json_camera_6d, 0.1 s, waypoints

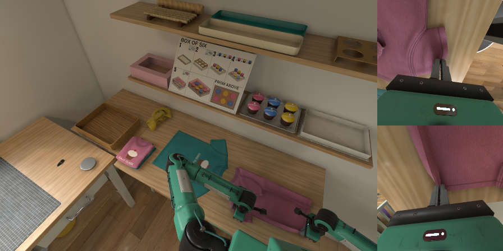R 583 543 952, -1 67 74, 49 -64 59, 3. L 264 476 1002, 0 66 75, -49 66 -57, 5. Base. Camera 1091, 0 -66 -75
{"right": {"position": [0.583, 0.543, 0.952], "rotation": [-0.871, -0.369, 0.324, 0.491, -0.645, 0.586], "gripper": 0.003}, "left": {"position": [0.264, 0.476, 1.002], "rotation": [0.872, 0.366, -0.326, -0.490, 0.655, -0.575], "gripper": 0.005}, "base": [0.000, 0.000, 0.000]}

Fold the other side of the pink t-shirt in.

{"right": {"position": [0.586, 0.532, 0.946], "rotation": [-0.873, -0.366, 0.321, 0.486, -0.601, 0.634], "gripper": 0.001}, "left": {"position": [0.271, 0.442, 0.983], "rotation": [0.872, 0.366, -0.324, -0.489, 0.665, -0.565], "gripper": 0.007}, "base": [0.001, 0.000, -0.001]}
